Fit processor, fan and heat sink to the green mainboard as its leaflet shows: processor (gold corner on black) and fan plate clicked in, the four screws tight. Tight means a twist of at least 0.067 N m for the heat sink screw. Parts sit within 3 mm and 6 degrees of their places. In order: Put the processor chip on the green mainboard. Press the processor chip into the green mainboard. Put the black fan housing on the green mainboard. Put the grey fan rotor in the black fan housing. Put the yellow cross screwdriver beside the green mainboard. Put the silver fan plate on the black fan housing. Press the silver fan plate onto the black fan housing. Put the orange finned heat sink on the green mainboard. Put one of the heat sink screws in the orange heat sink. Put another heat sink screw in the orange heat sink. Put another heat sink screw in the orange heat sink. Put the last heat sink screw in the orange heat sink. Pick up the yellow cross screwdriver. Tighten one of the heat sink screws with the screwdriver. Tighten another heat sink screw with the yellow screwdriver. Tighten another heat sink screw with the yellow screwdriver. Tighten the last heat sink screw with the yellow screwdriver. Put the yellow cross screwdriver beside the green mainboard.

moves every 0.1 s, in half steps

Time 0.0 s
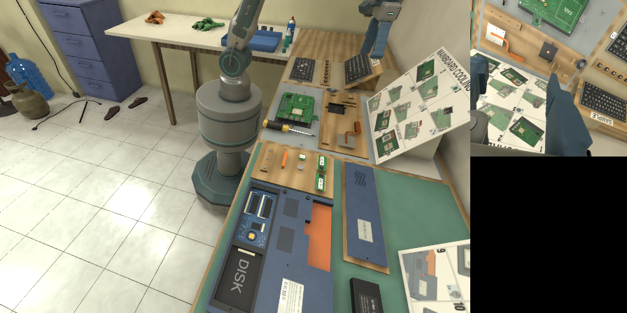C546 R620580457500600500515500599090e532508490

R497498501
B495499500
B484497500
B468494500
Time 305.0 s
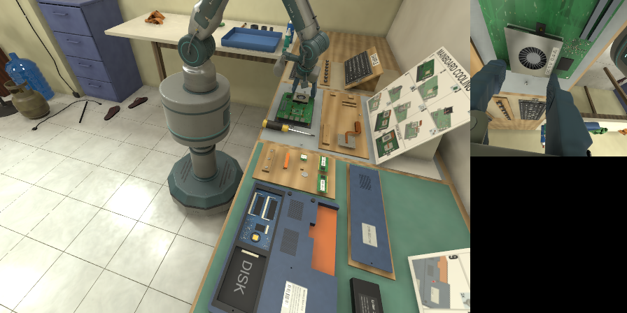C546 R572630479502589545407486533070e510504476

R495472501
R495472501
R497482501
hold
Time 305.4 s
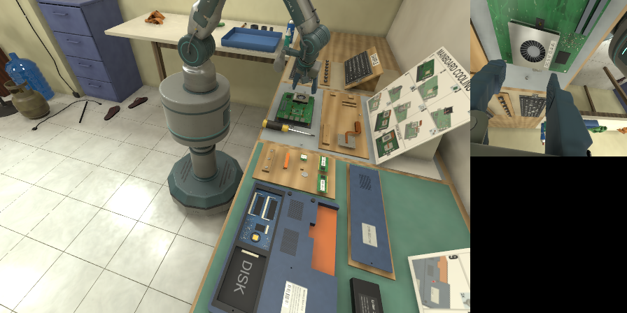C546 R572626479503589545407486533070e507502477

R499498502
hold
hold
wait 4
R496500488485498502476
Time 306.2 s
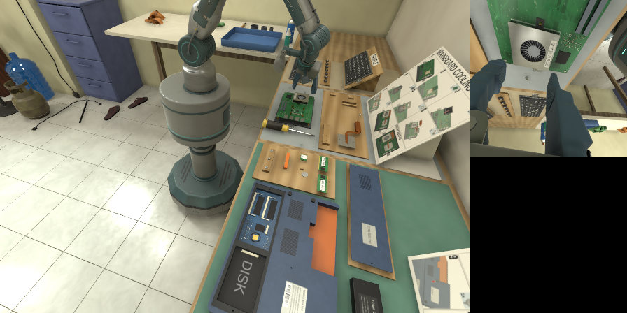C546 R572626479502589545407486533070e507502477

R494504475468496506500
R494504471457496509500
R494506471456496511500
R494504471459496510500
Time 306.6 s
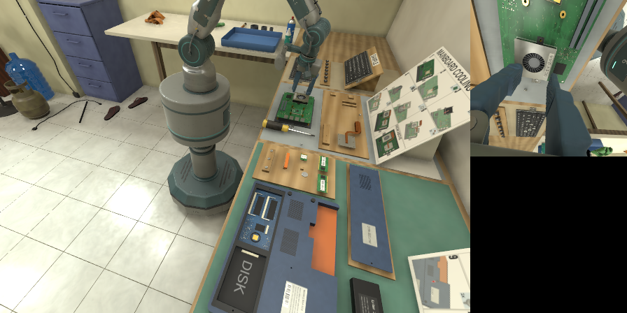C546 R571627474496597522406489534046e506501482

R495504474463496508500
R497508482475496503500
R498514492487498502500
R498518496
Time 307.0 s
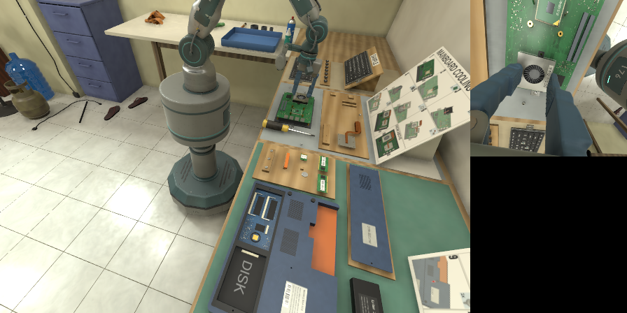C546 R570629470492600504406491533046e507501484

R498516499497500501500
R497512501
R497510501
R496514502
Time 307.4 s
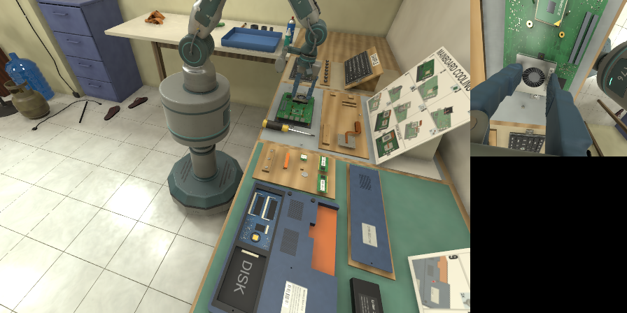C546 R570632470493600503406492533046e509501484

R496516502
R497516501
hold
hold
R497502501
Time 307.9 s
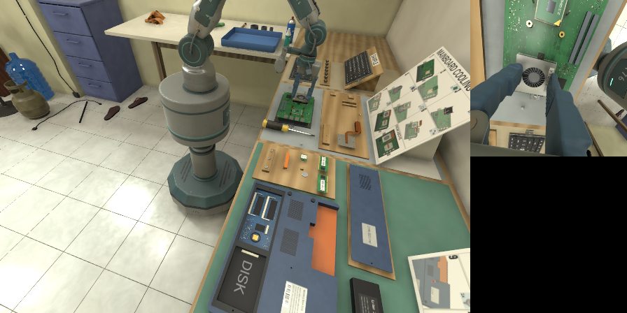C546 R570632470493600502406492533046e509502484

R497488501
R497476501
R496468502
R496476502
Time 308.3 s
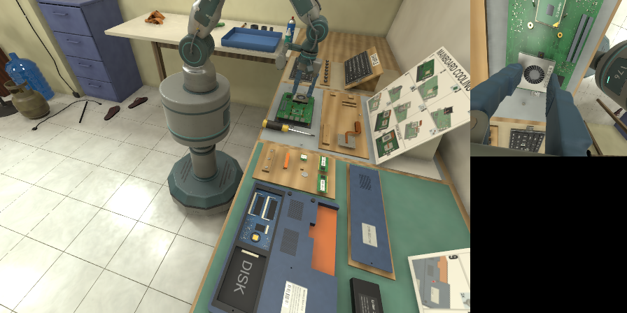C546 R570628470492600503406492533046e507500485

hold
hold
hold
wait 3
R502494489500500500525
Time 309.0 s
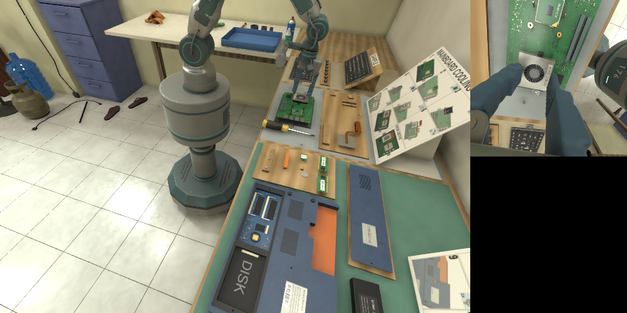C546 R570628470492600503406491533046e506500485

R507492476
R519496449
R531504423
R538508402502500501500
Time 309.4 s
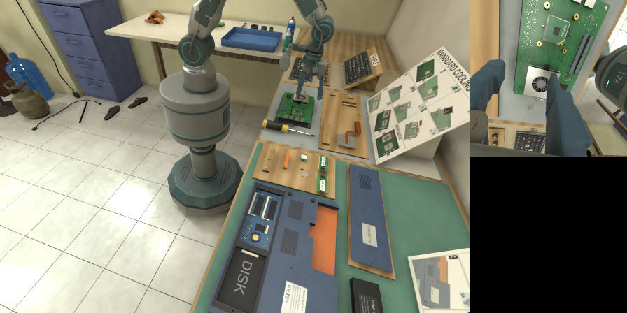C546 R574627461492600503406491533071e510502481

R539510393
R540508391
R540508391498498499500
R542508392
